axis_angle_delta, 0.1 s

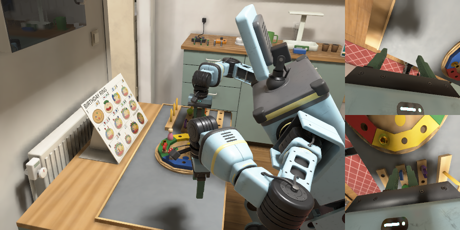R 459 -187 110, 0 1 -100, 100 0 0, 23. L 391 353 150, 0 0 -100, 26 -96 -1, 80. Base. Camera 331 1111 781, 18 -88 -45, -98 -21 3

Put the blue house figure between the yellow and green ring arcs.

right position: -1.2 -4.1 -0.8; rotation: 0.03 -0.12 0.99 0.5
left position: 0.0 0.0 0.0; rotation: 0.95 0.30 -0.03 0.1
base: 0.0 0.0 0.0
